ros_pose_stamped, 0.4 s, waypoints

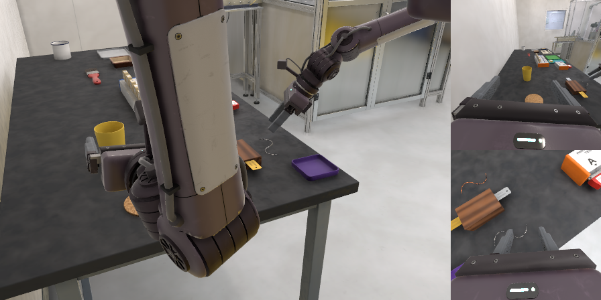R 553 -85 895, 42 42 -81, 70 -71 0, 54. L 354 427 1076, 96 -26 -11, -27 -96 -12, 110. Camera -158 645 1344, 70 -54 -47, -62 -78 -2
right_pose: {position: {x: 0.5532, y: -0.0845, z: 0.8946}, orientation: {x: -0.879, y: -0.361, z: -0.287, w: 0.121}}
right_gripper: {position: 0.0540}
left_pose: {position: {x: 0.3543, y: 0.4274, z: 1.0763}, orientation: {x: 0.731, y: -0.142, z: 0.666, w: 0.046}}
left_gripper: {position: 0.1100}

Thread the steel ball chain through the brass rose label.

right_pose: {position: {x: 0.5763, y: -0.0628, z: 0.8674}, orientation: {x: -0.878, y: -0.363, z: -0.290, w: 0.117}}
right_gripper: {position: 0.0260}
left_pose: {position: {x: 0.3547, y: 0.4278, z: 1.0760}, orientation: {x: 0.731, y: -0.142, z: 0.666, w: 0.046}}
